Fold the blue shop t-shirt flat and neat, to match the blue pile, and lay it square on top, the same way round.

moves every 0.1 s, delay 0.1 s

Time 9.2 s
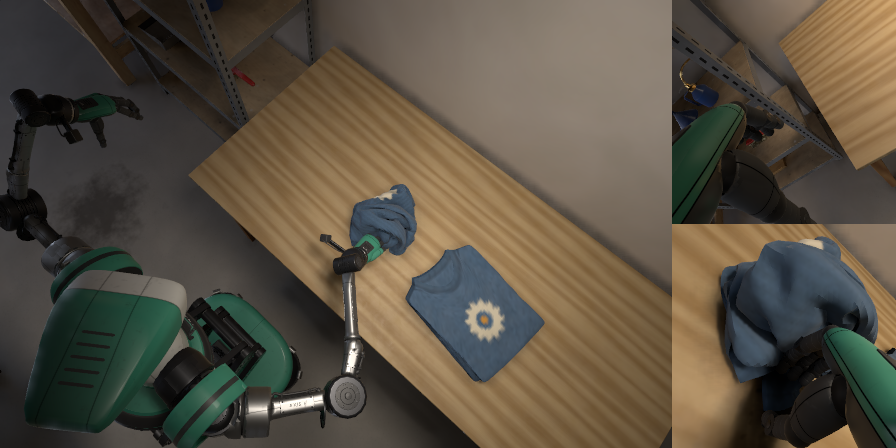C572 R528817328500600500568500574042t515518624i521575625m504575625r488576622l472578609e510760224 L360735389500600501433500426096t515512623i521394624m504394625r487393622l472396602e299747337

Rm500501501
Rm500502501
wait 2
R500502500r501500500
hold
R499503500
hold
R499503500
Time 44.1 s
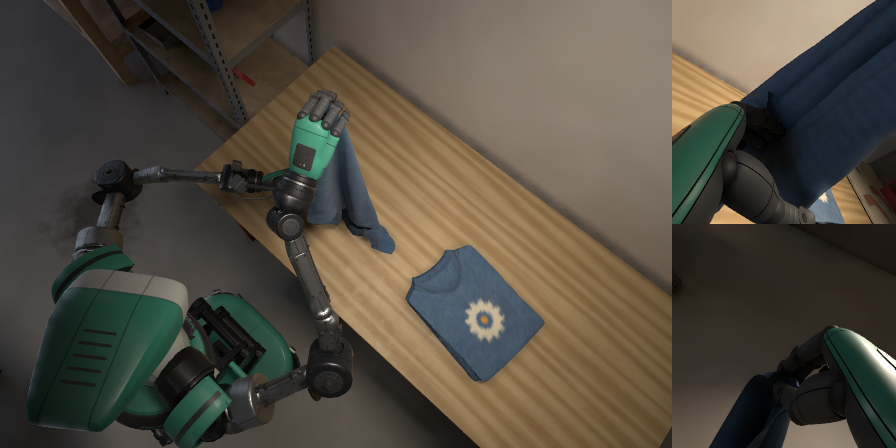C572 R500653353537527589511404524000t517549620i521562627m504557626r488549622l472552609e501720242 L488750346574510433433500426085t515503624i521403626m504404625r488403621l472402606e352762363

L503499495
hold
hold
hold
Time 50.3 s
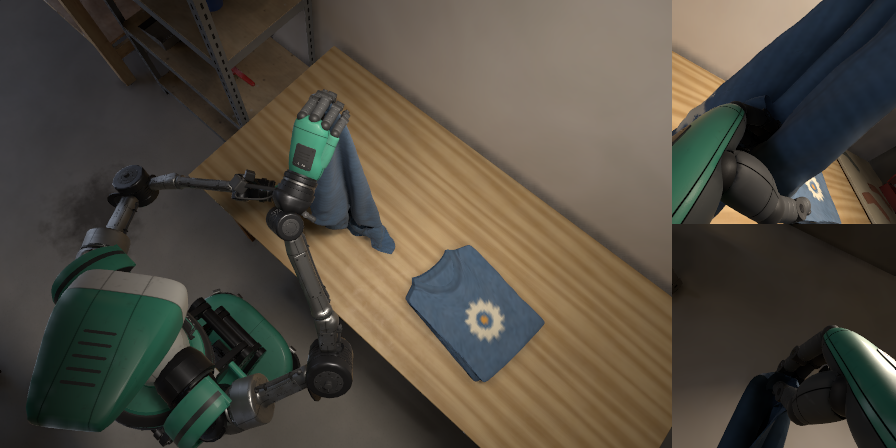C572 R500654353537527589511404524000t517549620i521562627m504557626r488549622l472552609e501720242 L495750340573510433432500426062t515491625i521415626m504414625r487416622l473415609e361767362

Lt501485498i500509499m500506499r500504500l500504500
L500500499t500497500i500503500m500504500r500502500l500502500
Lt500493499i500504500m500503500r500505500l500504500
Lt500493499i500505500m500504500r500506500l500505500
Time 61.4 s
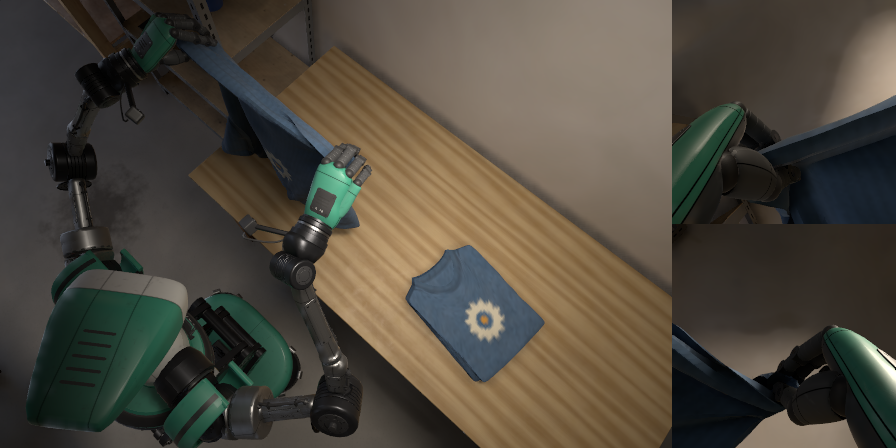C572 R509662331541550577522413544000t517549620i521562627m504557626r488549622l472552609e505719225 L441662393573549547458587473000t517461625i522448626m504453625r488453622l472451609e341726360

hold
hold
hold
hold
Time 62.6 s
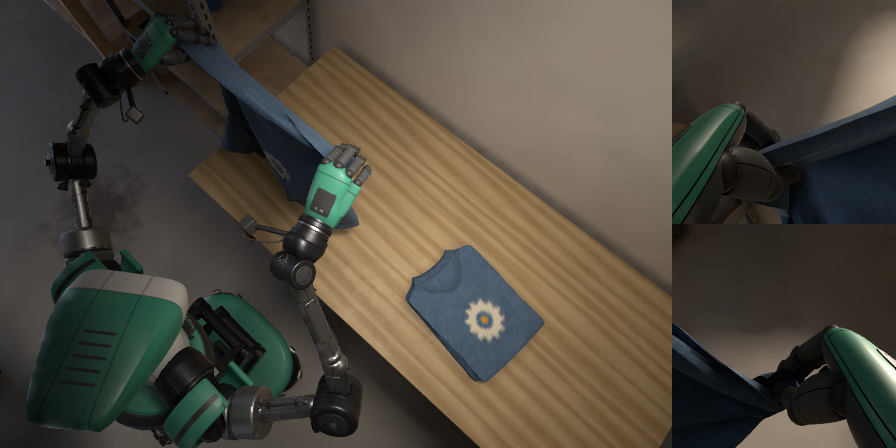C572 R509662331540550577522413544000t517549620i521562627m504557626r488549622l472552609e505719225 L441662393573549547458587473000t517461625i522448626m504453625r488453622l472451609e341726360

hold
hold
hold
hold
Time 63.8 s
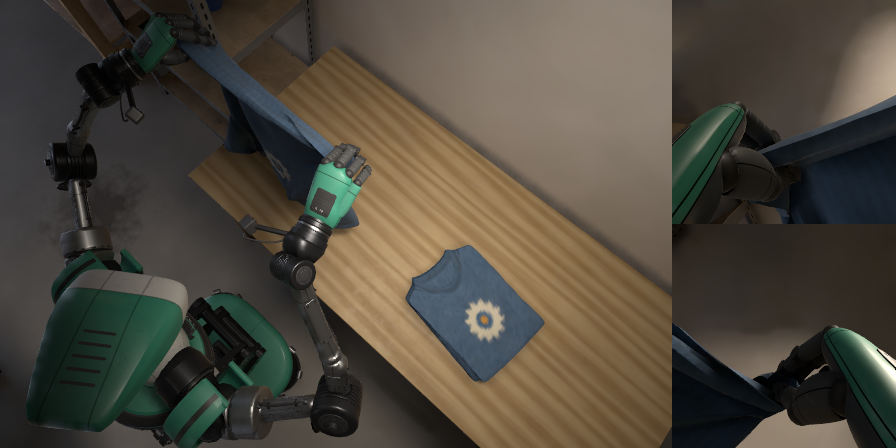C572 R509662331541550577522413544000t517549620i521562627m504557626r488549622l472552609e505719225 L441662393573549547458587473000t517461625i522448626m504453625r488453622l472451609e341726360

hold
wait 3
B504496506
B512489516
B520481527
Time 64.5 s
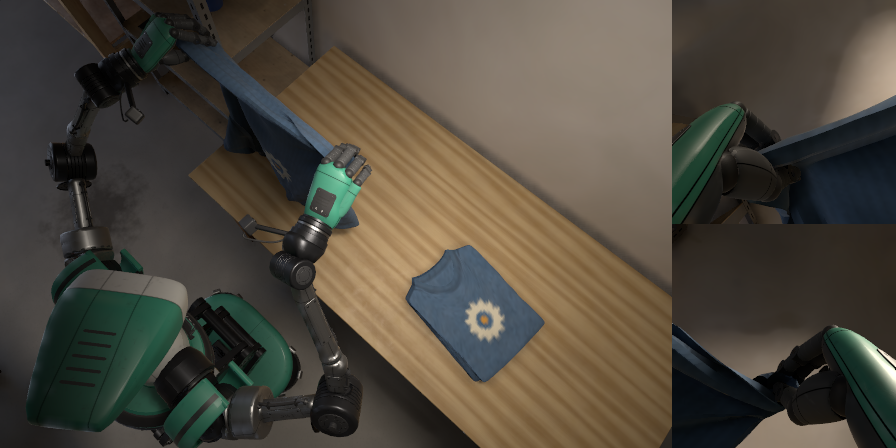C572 R509662331540550577522413544000t517549620i521562627m504557626r488549622l472552609e506719225 L440662394573549548458587473000t517461625i522448626m504453625r488453622l472451609e341726360

B527475535
B533470542
B536468546
B536468547
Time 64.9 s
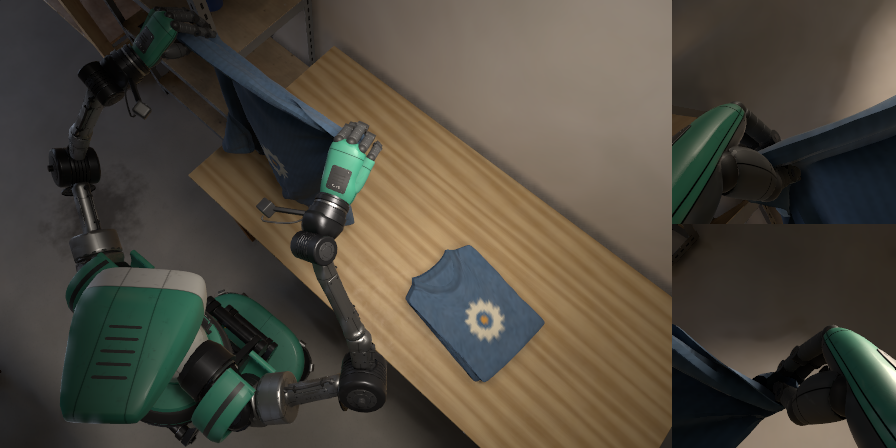C572 R514662344533550580518413546000t517549620i521562627m504557626r488549622l472552609e521719238 L440662399568549554461587470000t517461625i522448626m504453625r488453622l472451609e345726357

B534470545
B530473540
B524478531
B516485521
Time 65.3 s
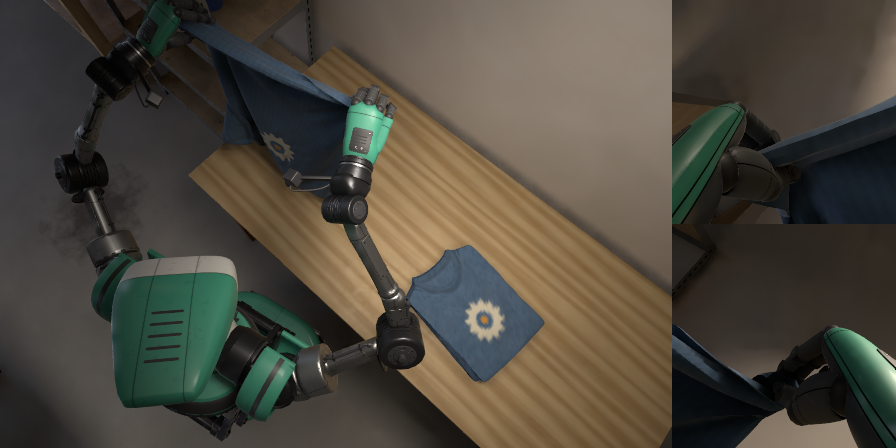C572 R519662362522550584512413548000t517549620i521562627m504557626r488549622l472552609e539719258 L439662408560550562465587465000t517461625i522448626m504453625r488453622l472451609e349726353

R497498498500500500500
hold
hold
hold
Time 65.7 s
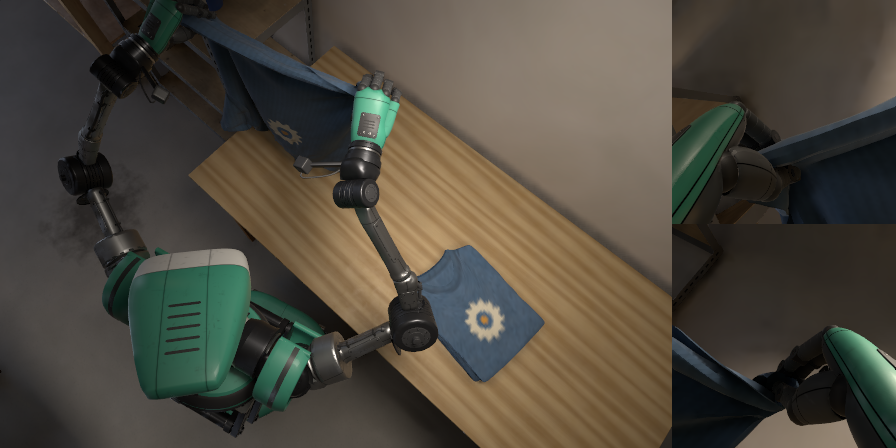C572 R521662367519550584511413549000t517549620i521562627m504557626r488549622l472552609e544719264 L438662410558550564466587463000t517461625i522448626m504453625r488453622l472451609e350726352

hold
hold
hold
hold
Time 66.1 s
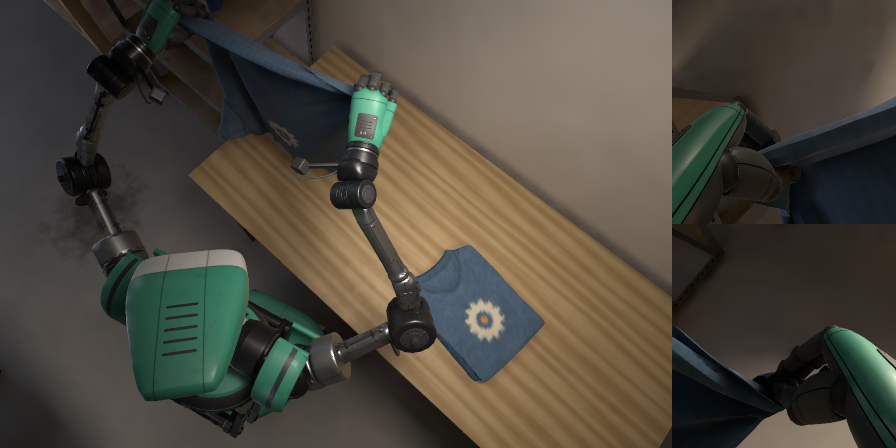C572 R520662367519550584510413549000t517549620i521562627m504557626r488549622l472552609e544719264 L438662410558550564466587464000t517461625i522448626m504453625r488453622l472451609e350726352

hold
hold
hold
hold
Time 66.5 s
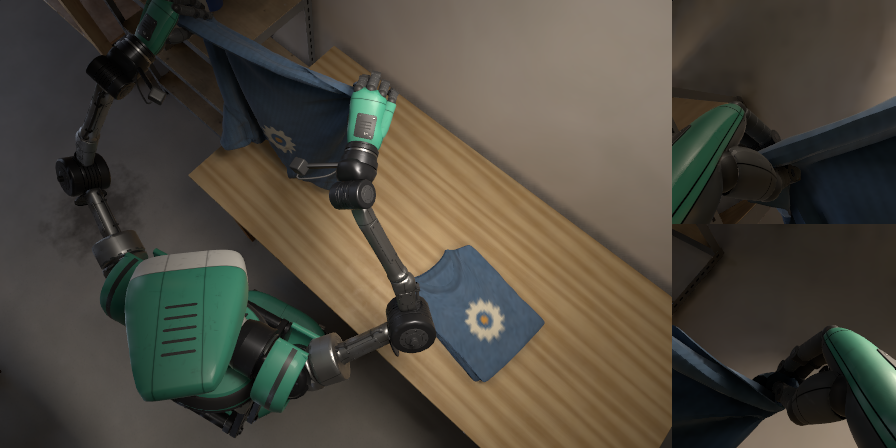C572 R520662367519550585510413549000t517549620i521562627m504557626r488549622l472552609e544719264 L438662410558549565467587464000t517461625i522448626m504453625r488453622l472451609e350726352

hold
hold
hold
hold
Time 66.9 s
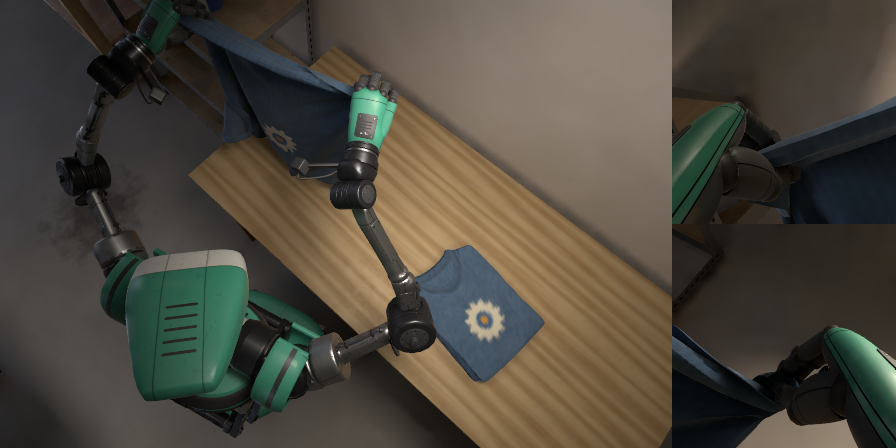C572 R520662367519550585510413549000t517549620i521562627m504557626r488549622l472552609e544719264 L438662410558549565467587464000t517461625i522448626m504453625r488453622l472451609e350726352

hold
hold
hold
hold
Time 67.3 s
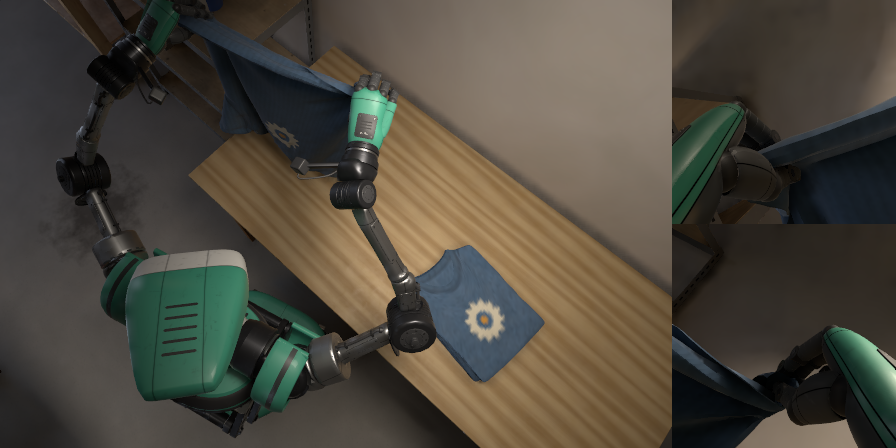C572 R520662367519550585510413549000t517549620i521562627m504557626r488549622l472552609e544719264 L438662410558549565467587464000t517461625i522448626m504453625r488453622l472451609e350726352

hold
hold
hold
hold
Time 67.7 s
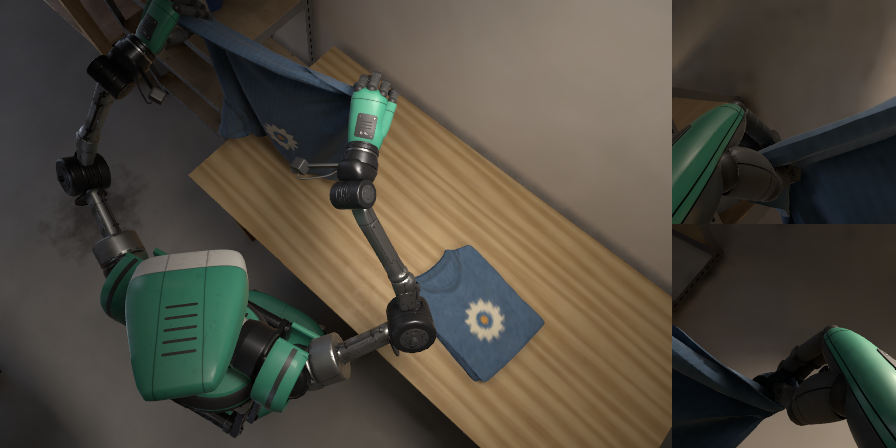C572 R520662367519550585510413549000t517549620i521562627m504557626r488549622l472552609e544719264 L438662410558549565467587464000t517461625i522448626m504453625r488453622l472451609e350726352

hold
hold
hold
hold
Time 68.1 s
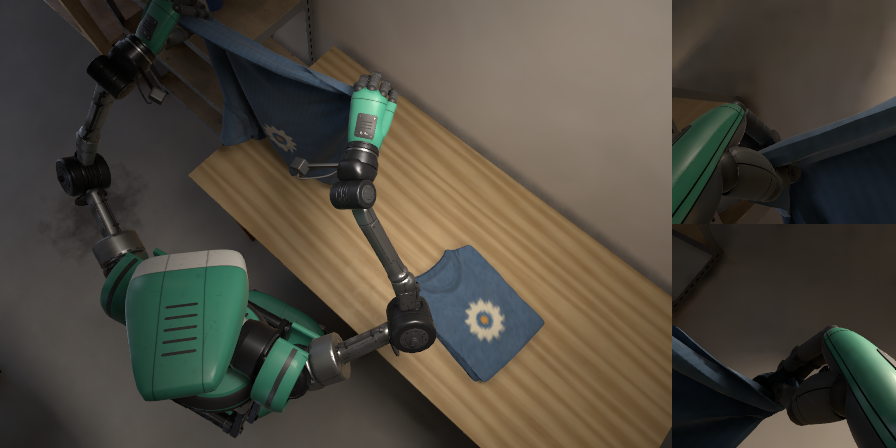C572 R520662367519550585510413549000t517549620i521562627m504557626r488549622l472552609e544719264 L438662410558549565467587464000t517461625i522448626m504453625r488453622l472451609e350726352

hold
hold
hold
hold
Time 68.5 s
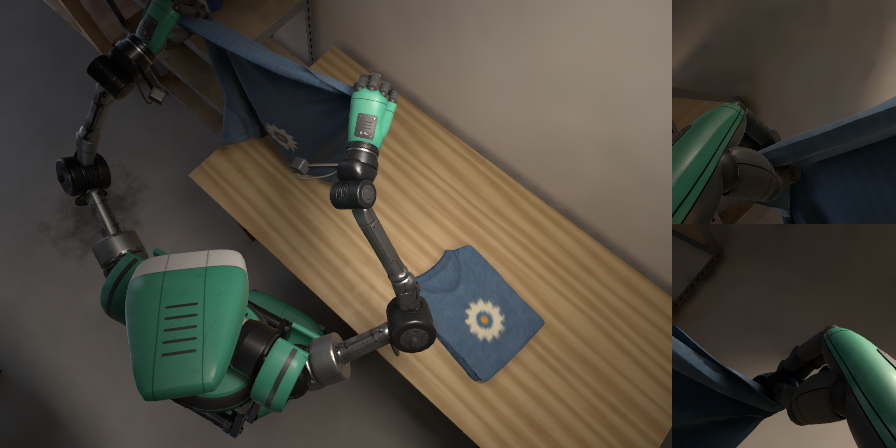C572 R520662367519550585510413549000t517549620i521562627m504557626r488549622l472552609e544719264 L438662410558549565467587464000t517461625i522448626m504453625r488453622l472451609e350726352

hold
hold
hold
hold
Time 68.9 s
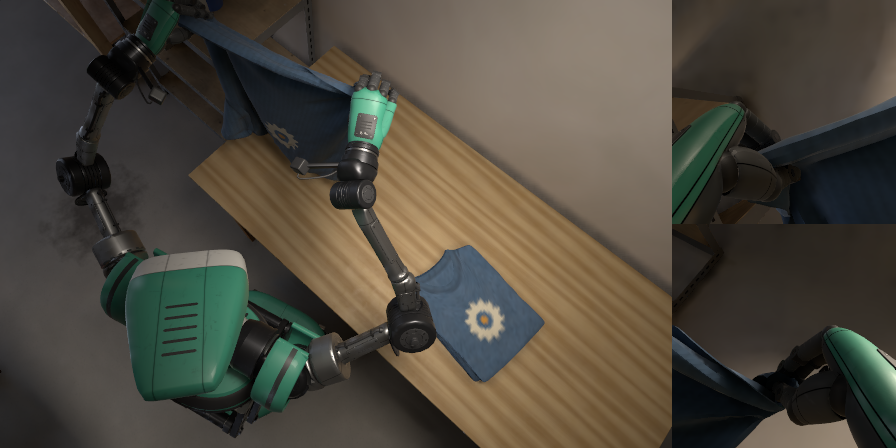C572 R520662367519550585510413549000t517549620i521562627m504557626r488549622l472552609e544719264 L438662410558549565467587464000t517461625i522448626m504453625r488453622l472451609e350726352

hold
hold
hold
hold
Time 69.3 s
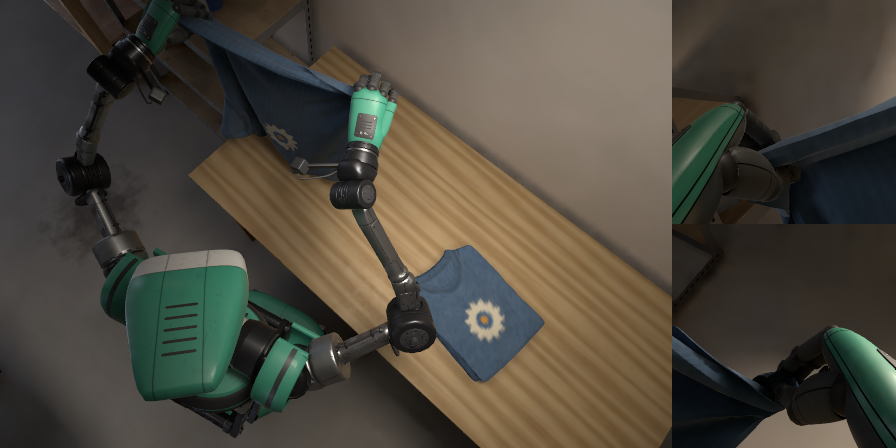C572 R520662367519550585510413549000t517549620i521562627m504557626r488549622l472552609e544719264 L438662410558549565467587464000t517461625i522448626m504453625r488453622l472451609e350726352

hold
hold
hold
hold
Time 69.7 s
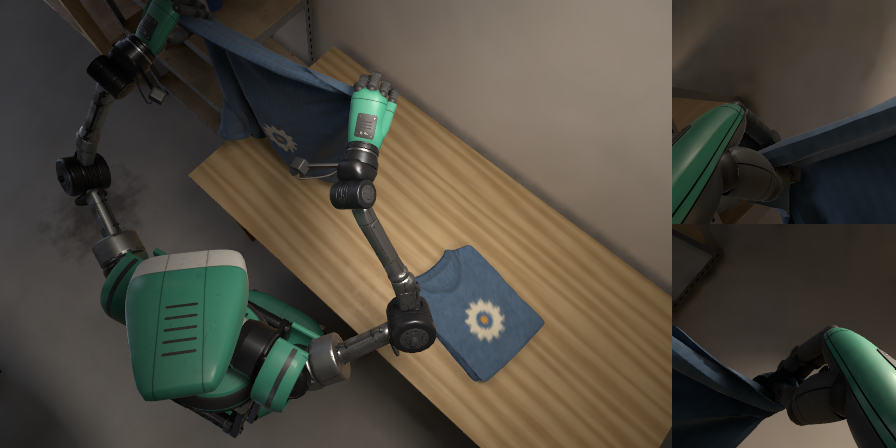C572 R520662367519550585510413549000t517549620i521562627m504557626r488549622l472552609e544719264 L438662410558549565467587464000t517461625i522448626m504453625r488453622l472451609e350726352

hold
hold
hold
hold
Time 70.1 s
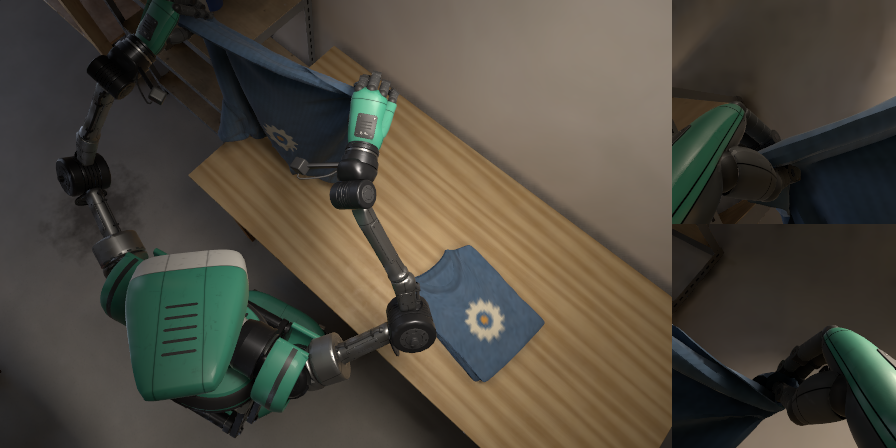C572 R520662367519550585510413549000t517549620i521562627m504557626r488549622l472552609e544719264 L438662410558549565467587464000t517461625i522448626m504453625r488453622l472451609e350726352

hold
hold
hold
hold
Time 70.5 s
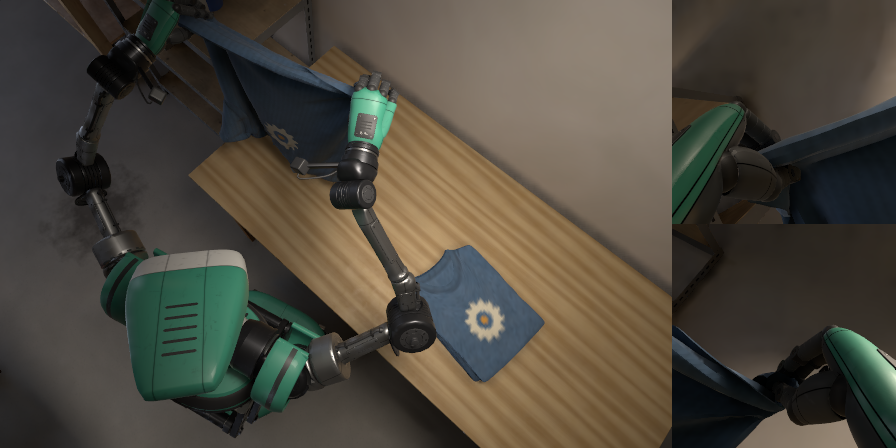C572 R520662367519550585510413549000t517549620i521562627m504557626r488549622l472552609e544719264 L438662410558549565467587464000t517461625i522448626m504453625r488453622l472451609e350726352

hold
hold
hold
hold
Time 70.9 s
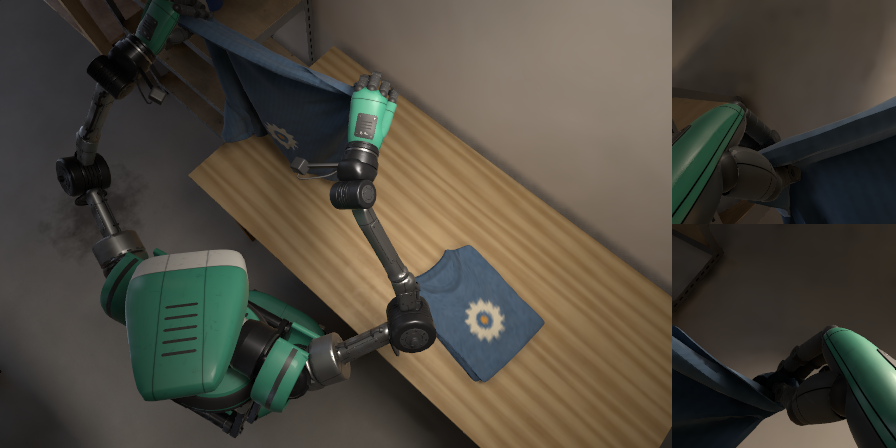C572 R520662367519550585510413549000t517549620i521562627m504557626r488549622l472552609e544719264 L438662410558549565467587464000t517461625i522448626m504453625r488453622l472451609e350726352

hold
hold
hold
hold
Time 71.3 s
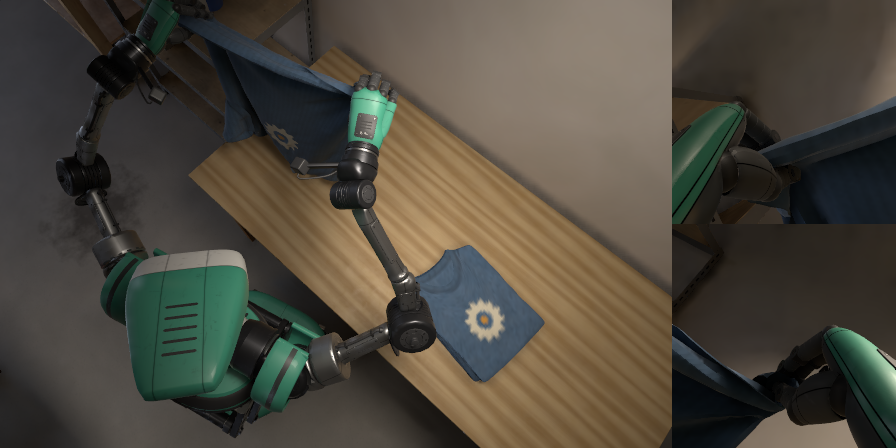C572 R520662367519550585510413549000t517549620i521562627m504557626r488549622l472552609e544719264 L438662410558549565467587464000t517461625i522448626m504453625r488453622l472451609e350726352

hold
hold
hold
hold
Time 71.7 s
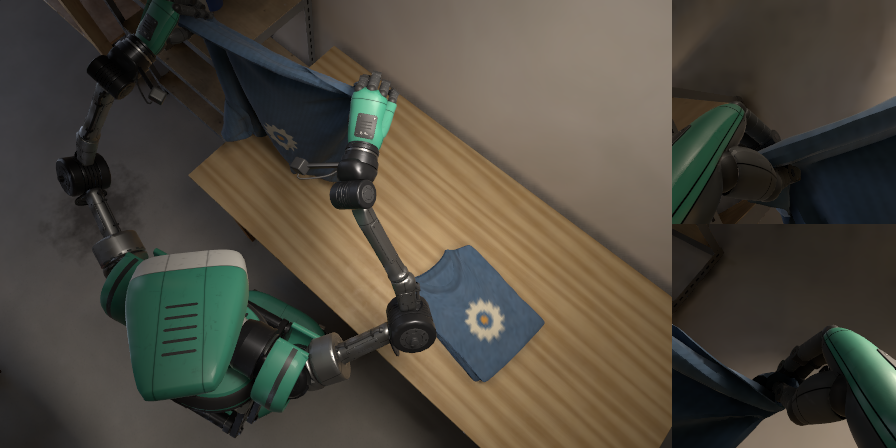C572 R520662367519550585510413549000t517549620i521562627m504557626r488549622l472552609e544719264 L438662410558549565467587464000t517461625i522448626m504453625r488453622l472451609e350726352

hold
hold
hold
hold
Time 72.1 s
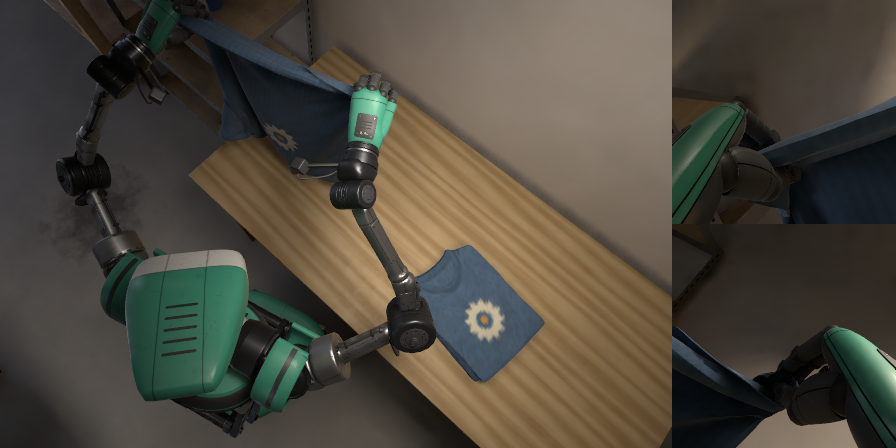C572 R520662367519550585510413549000t517549620i521562627m504557626r488549622l472552609e544719264 L438662410558549565467587464000t517461625i522448626m504453625r488453622l472451609e350726352

hold
hold
hold
hold
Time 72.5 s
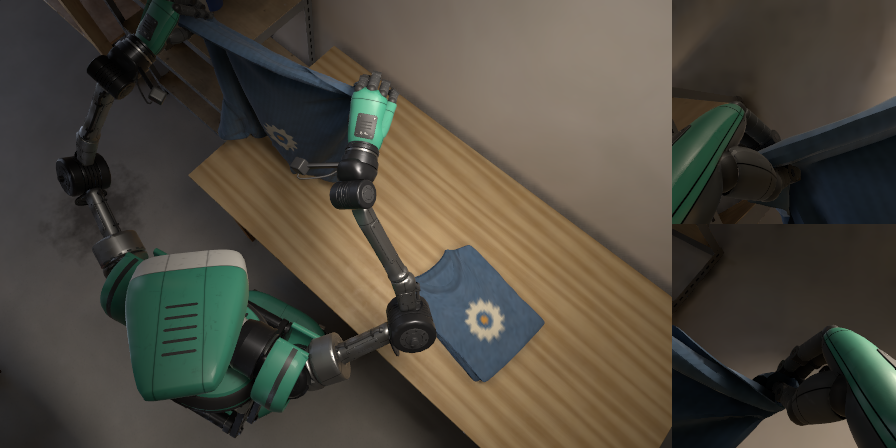C572 R520662367519550585510413549000t517549620i521562627m504557626r488549622l472552609e544719264 L438662410558549565467587464000t517461625i522448626m504453625r488453622l472451609e350726352

hold
hold
hold
hold
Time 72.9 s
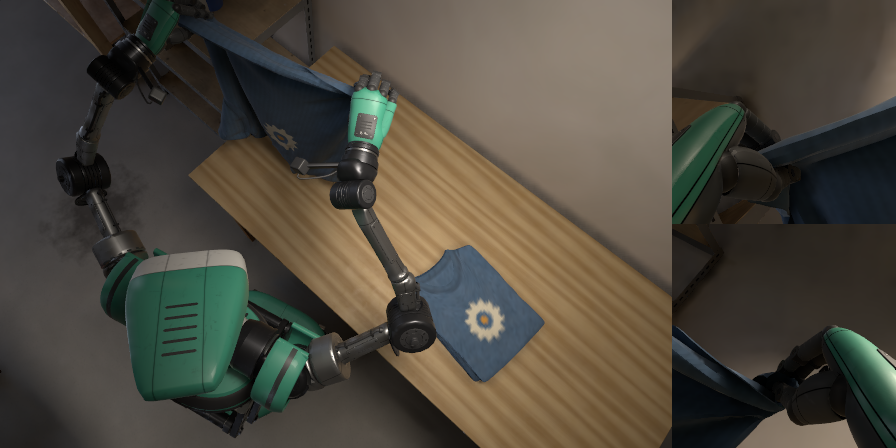C572 R520662367519550585510413549000t517549620i521562627m504557626r488549622l472552609e544719264 L438662410558549565467587464000t517461625i522448626m504453625r488453622l472451609e350726352

hold
hold
hold
hold
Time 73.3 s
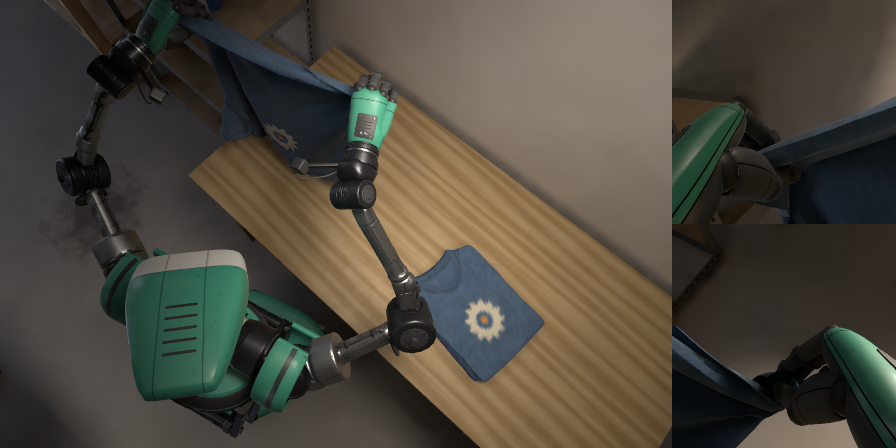C572 R520662367519550585510413549000t517549620i521562627m504557626r488549622l472552609e544719264 L438662410558549565467587464000t517461625i522448626m504453625r488453622l472451609e350726352

hold
hold
hold
hold
